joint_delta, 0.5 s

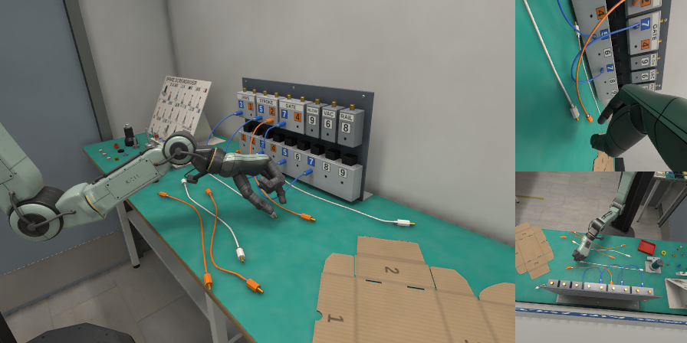R joints 1 11 105 -10 -54 -38, 720 -56 812, 45 -53 -72, 87 46 20, 13, tips 19 34 148, 20 79 150, 8 52 90, -13 49 80. Torso joints 528. Base. Camera 547 -690 1194, 19 89 -41, 97 -23 -5

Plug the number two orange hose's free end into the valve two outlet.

R489566379538560357501t500500500i500501500m500500500r499500499 B500500500
